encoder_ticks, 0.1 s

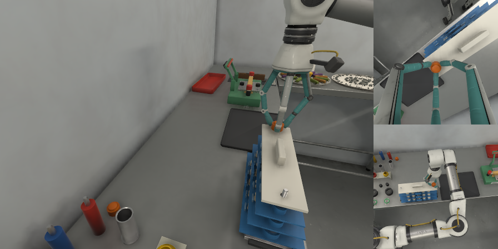R joints 110 88 -90 97 -87 104 162, 429 -498 148, -2 1 -100, 89 46 -1, 25, tips 0 -19 198, 18 9 199, -15 10 198. Torso joints 262. Base. Camera 474 -6 414, 35 -78 -52, -92 -40 -2
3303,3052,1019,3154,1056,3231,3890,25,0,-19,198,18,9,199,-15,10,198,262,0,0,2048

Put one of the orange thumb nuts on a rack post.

3299,3062,1022,3170,1049,3216,3855,27,0,-20,197,18,10,198,-16,10,198,262,0,0,2048
